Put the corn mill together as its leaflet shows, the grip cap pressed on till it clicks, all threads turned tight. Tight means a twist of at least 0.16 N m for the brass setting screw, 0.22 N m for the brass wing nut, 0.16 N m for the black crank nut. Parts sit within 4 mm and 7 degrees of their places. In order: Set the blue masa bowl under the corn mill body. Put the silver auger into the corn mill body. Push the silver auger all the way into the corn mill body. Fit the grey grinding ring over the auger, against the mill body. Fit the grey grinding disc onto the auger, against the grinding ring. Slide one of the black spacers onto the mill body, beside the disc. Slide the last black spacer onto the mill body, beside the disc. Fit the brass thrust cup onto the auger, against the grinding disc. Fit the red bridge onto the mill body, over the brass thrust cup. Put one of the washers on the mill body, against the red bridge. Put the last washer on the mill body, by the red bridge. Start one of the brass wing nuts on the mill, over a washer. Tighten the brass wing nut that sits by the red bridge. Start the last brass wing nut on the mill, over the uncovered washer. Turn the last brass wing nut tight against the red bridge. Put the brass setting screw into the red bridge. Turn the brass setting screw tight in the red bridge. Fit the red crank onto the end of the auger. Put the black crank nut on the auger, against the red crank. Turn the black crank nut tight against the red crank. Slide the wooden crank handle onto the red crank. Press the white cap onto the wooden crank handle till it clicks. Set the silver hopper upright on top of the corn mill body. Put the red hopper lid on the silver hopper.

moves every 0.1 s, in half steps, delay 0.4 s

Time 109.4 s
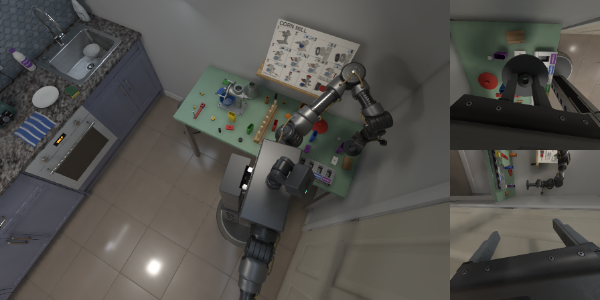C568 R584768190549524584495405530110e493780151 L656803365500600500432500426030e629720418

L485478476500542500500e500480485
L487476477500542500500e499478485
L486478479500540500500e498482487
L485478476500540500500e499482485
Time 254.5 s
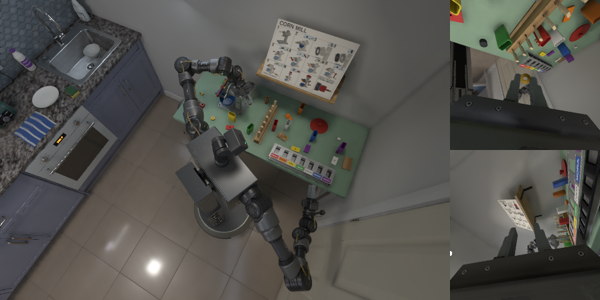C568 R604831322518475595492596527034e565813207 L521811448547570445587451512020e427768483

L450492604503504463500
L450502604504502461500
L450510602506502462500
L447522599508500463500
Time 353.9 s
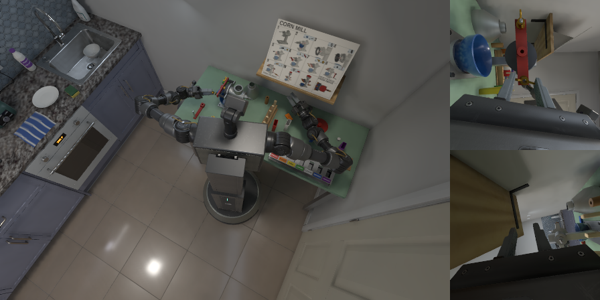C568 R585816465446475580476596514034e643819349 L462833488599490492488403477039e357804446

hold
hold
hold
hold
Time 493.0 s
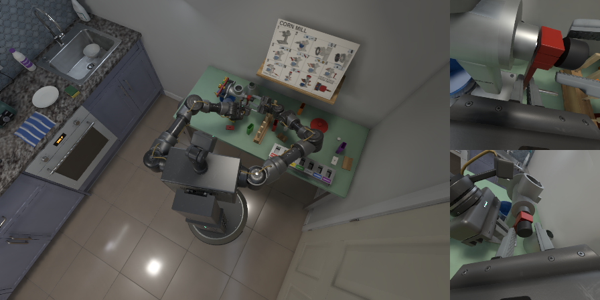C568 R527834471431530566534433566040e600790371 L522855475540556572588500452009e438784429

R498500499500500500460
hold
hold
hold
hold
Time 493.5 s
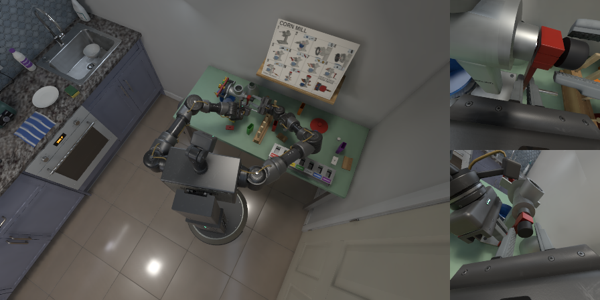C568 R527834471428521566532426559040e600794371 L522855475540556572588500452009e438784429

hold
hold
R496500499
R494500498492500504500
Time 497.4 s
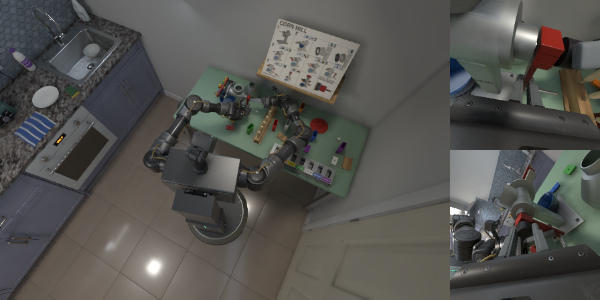C568 R526834470406521525532575558038e589800383 L522855475540556572588500452009e438784430

R502498501536500480500
R500498500536500480500
R498498499536500480500
R500500500536500480500
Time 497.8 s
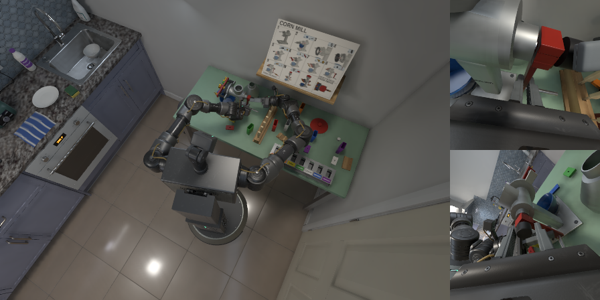C568 R526834470406522527534570563040e590799383 L522855475540556572588500452009e438784430

R500500500536500480500
R500500500536500480500
R500498500536500480500
R500500500536500480500
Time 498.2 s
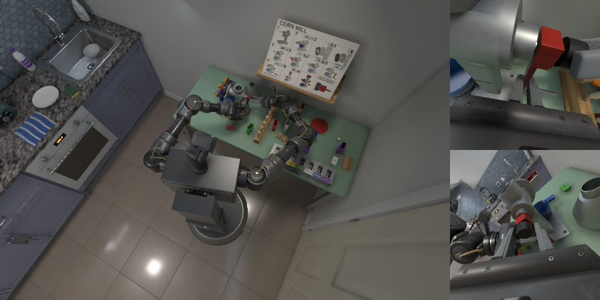C568 R526834470410528533543547578040e593796381 L522855475540556572588500452009e438784429

R498500499535500482500
R498498499535500482495
R500494500538500481500
R498490499535500482500
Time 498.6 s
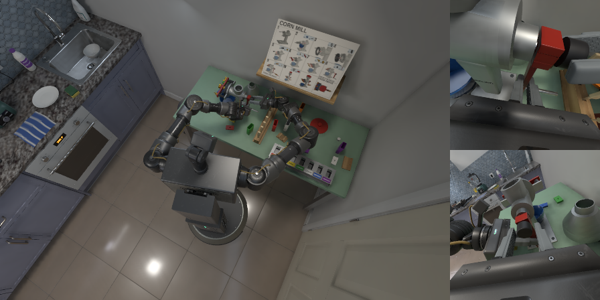C568 R527834471414531540547519586040e595793378 L522855475540556572588500452009e438784429

R496488499523500488500
R497488497
R497494495
R494500492
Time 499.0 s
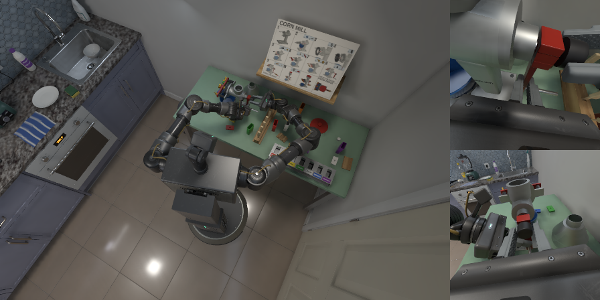C568 R526834471418531548548490587035e597792376 L522855475540556572588500452009e438784429

R496510494
R498518499
R498526499
R499526502
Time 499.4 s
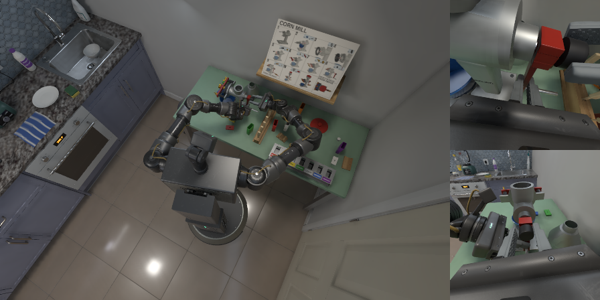C568 R526832470419531551547483586035e598791374 L522855475540556572588500452009e438784429

R502516507
R505504512
R503488509
R499480502
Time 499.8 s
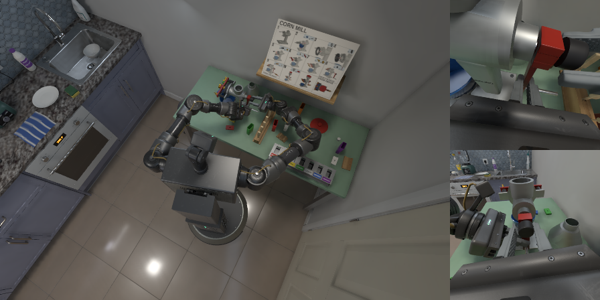C568 R526835470419530551548482586035e598792374 L522855475540556572588500452009e438784430

R498472499
R497472497
R495482490
R492496485
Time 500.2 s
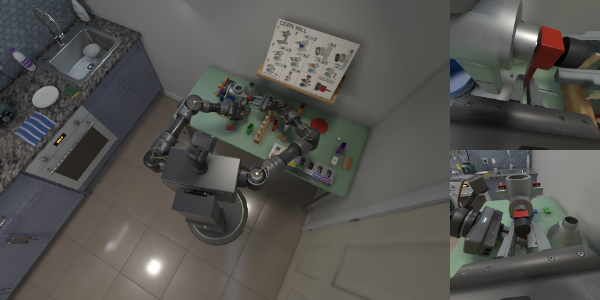C568 R527836472419531550547483586035e597793376 L522855475540556572588500452009e438784429

R494512487
R497520497
R498528499
R499528502
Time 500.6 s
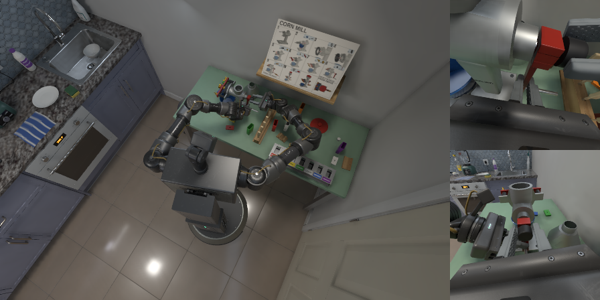C568 R526832471419531551547483586035e598791375 L522855475540556572588500452009e438784429

R502516507
R505504512
R503488509
R501480503
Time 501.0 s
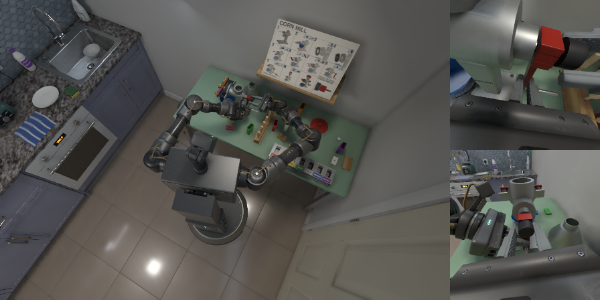C568 R526835470419530551548482586035e598793374 L522855475540556572588500452009e438784430

R498474499
R497474497
R495482490
R492494485
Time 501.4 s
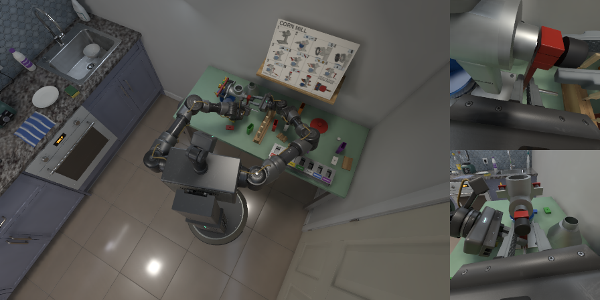C568 R527836472419531550547483586035e597793376 L522855475540556572588500452009e438784429

R494510487
R497520497
R498528499
R499528502
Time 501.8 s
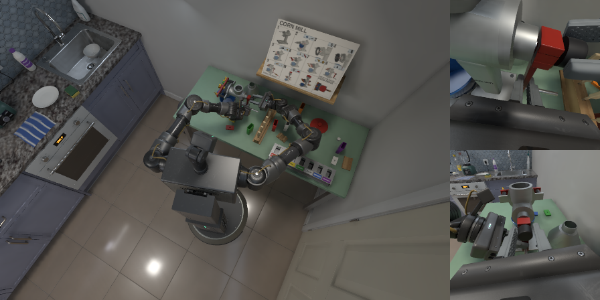C568 R526832471419531550547483586035e598791375 L522855475540556572588500452009e438784429

R502516507
R505506512
R505490510
R501480503
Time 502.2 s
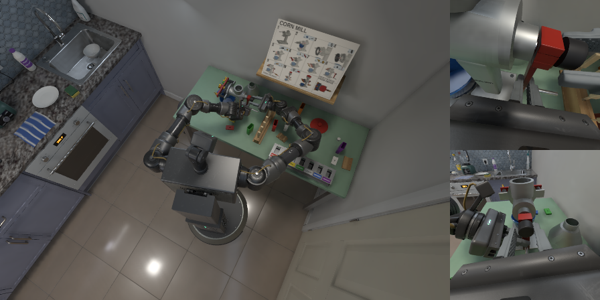C568 R526835470419530551548482586035e598793374 L522855475540556572588500452009e438784430

R498472499e502478501
R497472497
R496482494
R496494492
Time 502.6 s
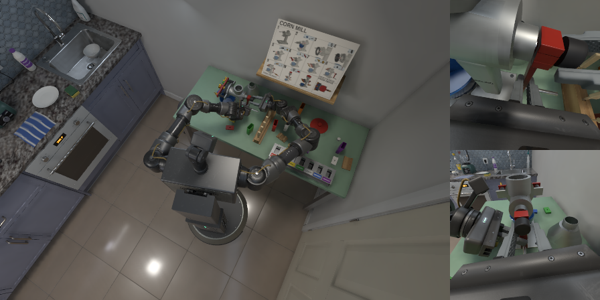C568 R527836472419531550547483586035e597794376 L522855475540556572588500452009e438784430

hold
hold
hold
R493500496
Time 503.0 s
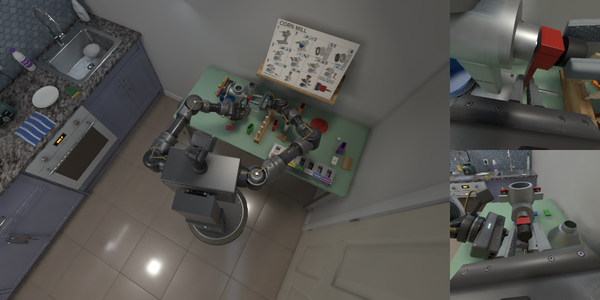C568 R526832471419531550547483586035e598790375 L522855475540556572588500452009e438784429

R490502493
R492510493
R497520497
R498528499
R499526502498498499500
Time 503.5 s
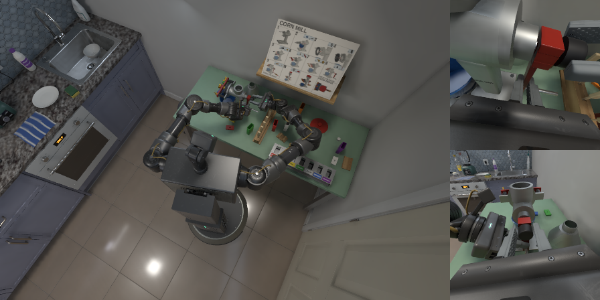C568 R526832470419531550548483586035e598790374 L522855475540556572588500452009e438784429

R502516507
R505504512
R503490509
R499480502
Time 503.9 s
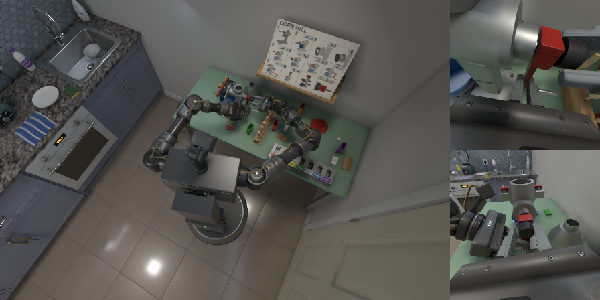C568 R526835470419530551548482586035e598792375 L522855475540556572588500452009e438784429

R499472497
R497474495
R493484489
R490496484
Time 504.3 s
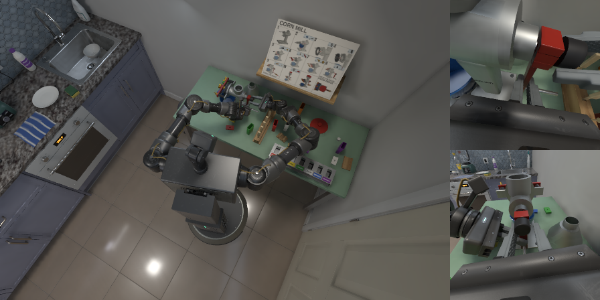C568 R527837472419531550547483587035e597793376 L522855475540556572588500452009e438784429

R494512487
R499520497
R500528500
R500526500
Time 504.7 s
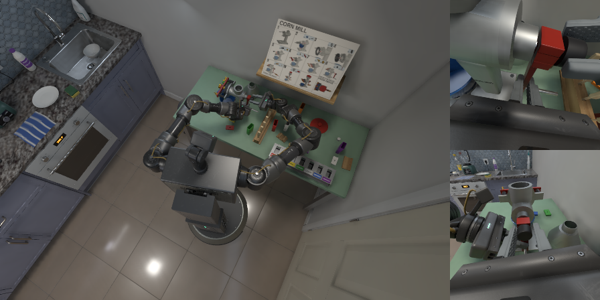C568 R526832471419531550547483587035e598790375 L522855475540556572588500452009e438784429

R503518505
R506506513
R503490509
R499480502
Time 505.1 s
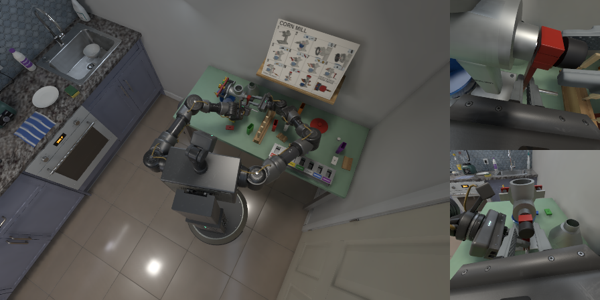C568 R526835471419530551547482586035e598792375 L522855475540556572588500452009e438784429

R497474497
R497474497
R493484489
R490496484
